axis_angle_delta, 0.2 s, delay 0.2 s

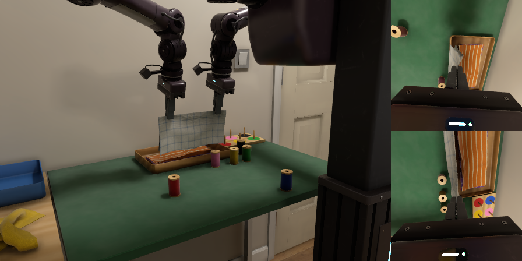R 444 31 975, 20 1 -98, 98 4 20, 2. L 441 210 978, 22 1 -98, 98 3 22, 2. Base. Camera -472 554 1164, 88 -42 -24, -44 -90 -2

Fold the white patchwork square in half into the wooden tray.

right position: 6.0 0.2 -0.2; rotation: 0.02 -0.96 0.27 3.5; gripper: 0.0
left position: 5.7 0.1 -0.1; rotation: 0.10 -0.96 0.28 3.6; gripper: 0.0
base: 0.0 0.0 0.0
